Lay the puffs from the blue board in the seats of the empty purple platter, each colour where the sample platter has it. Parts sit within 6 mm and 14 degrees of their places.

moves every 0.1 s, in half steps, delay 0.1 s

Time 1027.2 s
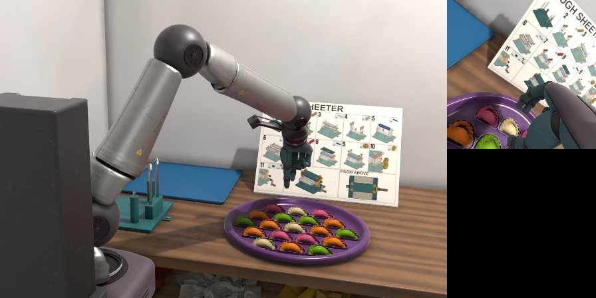C515 R548605558500600500525500597044t515517624i524576626m506576625r490540566l479539560e483516481

R387474493
R382476492
R381478490
R378480492
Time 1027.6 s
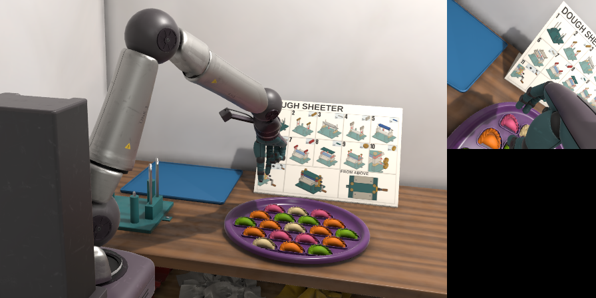C515 R530601558500600500525500597044t515517624i524576626m506576625r490540566l479539560e471510476

R378480492
R378482492
R378482492
R378486492
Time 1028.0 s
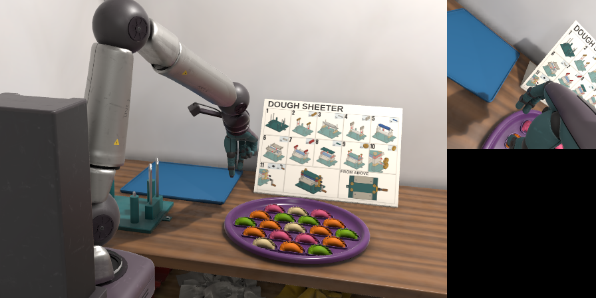C515 R511598557500600500525500597044t515517624i524576626m506576625r490540566l479539560e458505470

R399488492
R434492494
hold
hold
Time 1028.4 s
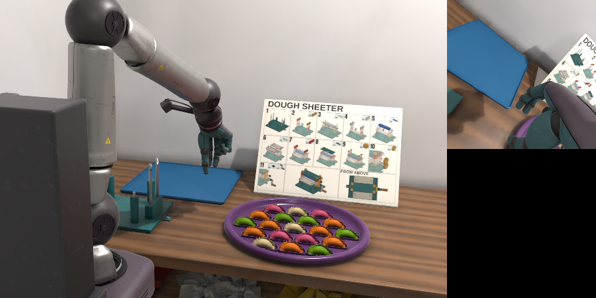C515 R496596556500600500525500597044t515517624i524576626m506576625r490540566l479539560e449503464

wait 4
R502500499
R504500499
hold
hold
